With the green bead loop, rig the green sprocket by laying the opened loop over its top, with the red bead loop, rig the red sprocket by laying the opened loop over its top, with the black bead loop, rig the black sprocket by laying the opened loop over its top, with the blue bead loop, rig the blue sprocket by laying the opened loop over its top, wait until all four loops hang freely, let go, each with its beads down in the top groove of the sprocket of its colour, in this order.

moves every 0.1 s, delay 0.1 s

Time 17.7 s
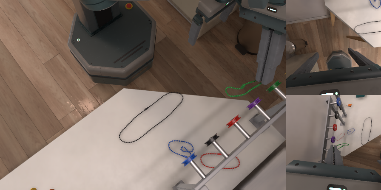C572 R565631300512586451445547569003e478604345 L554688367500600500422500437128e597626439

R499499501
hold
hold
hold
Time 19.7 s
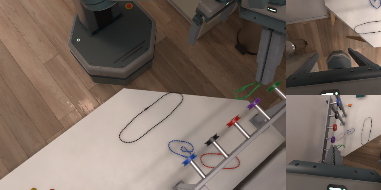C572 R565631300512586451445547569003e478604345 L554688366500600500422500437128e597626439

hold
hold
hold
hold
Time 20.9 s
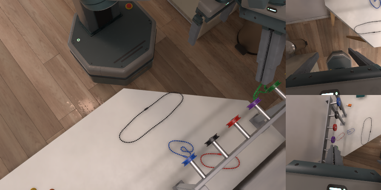C572 R565631300512586451445547569003e478604345 L554688366500600500422500437128e597626439

hold
hold
hold
hold
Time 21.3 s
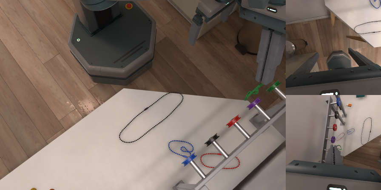C572 R565631300512586451445547569003e478604345 L554688366500600500422500437128e597626439

hold
hold
hold
hold
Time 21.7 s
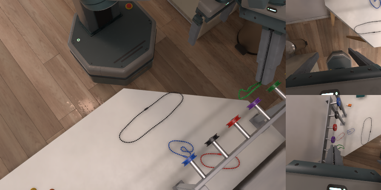C572 R565631300512586451445547569003e478604345 L554688366500600500422500437128e597626439

hold
hold
hold
hold
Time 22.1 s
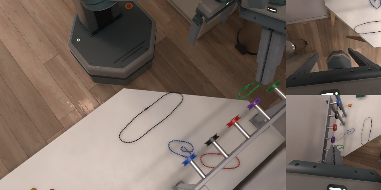C572 R565631300512586451445547569003e478604345 L554688366500600500422500437128e597626439

hold
hold
hold
hold
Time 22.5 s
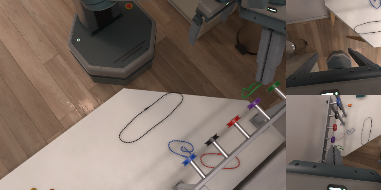C572 R565631300512586451445547569003e478604345 L554688366500600500422500437128e597626439

hold
hold
hold
hold
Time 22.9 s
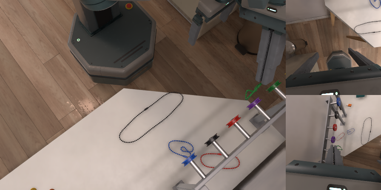C572 R565631300512586451445547569003e478604345 L554688366500600500422500437128e597626439

hold
hold
hold
hold
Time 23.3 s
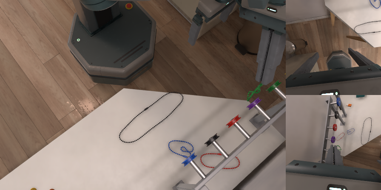C572 R565631300512586451445547569003e478604345 L554688366500600500422500437128e597626439

hold
hold
hold
hold
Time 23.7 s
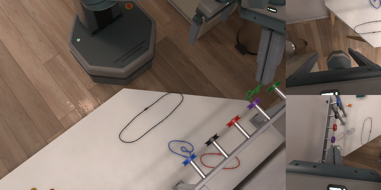C572 R565631300512586451445547569003e478604345 L554688366500600500422500437128e597626439

hold
hold
hold
hold
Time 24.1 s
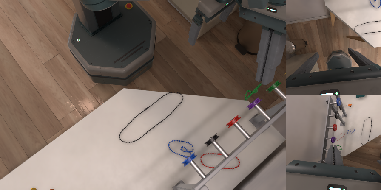C572 R565631300512586451445547569003e478604345 L554688366500600500422500437128e597626439

hold
hold
hold
hold
